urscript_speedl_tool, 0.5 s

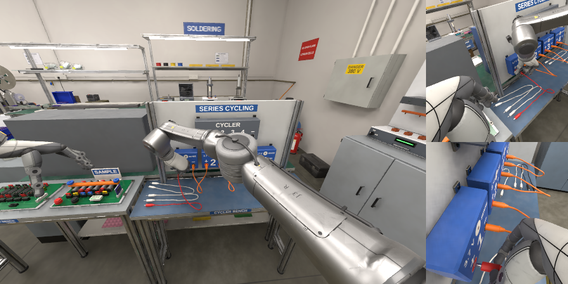R -170 445 581, -29 86 42, 94 34 -6, 1, tips 18 38 122, 19 61 123, 7 48 68, -11 47 60. L -433 280 332, 33 94 -10, -26 -1 -96, 104, tips 9 10 133, 25 -112 135, 6 -113 135, -11 -113 131. Base. Camera 1339, 0 44 90, 100 0 0

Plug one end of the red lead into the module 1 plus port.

speedl(in_tool([0.010, -0.002, 0.006, -0.01, 0.02, 0.02]), a=5) # right
rq_move(255) # right
set_thumb([0.000, 0.003, -0.002]) # right
set_index([0.002, -0.003, -0.004]) # right
set_middle([0.000, 0.000, -0.002]) # right
set_ring([0.000, 0.000, 0.000]) # right
speedl(in_tool([0.000, 0.000, 0.000, 0.00, 0.00, 0.00]), a=5) # left
rq_move(0) # left
set_thumb([0.000, 0.000, 0.000]) # left
set_index([0.000, 0.000, 0.000]) # left
set_middle([0.000, 0.000, 0.000]) # left
set_ring([0.000, 0.000, 0.000]) # left
set_base([0.000, 0.000, 0.000])
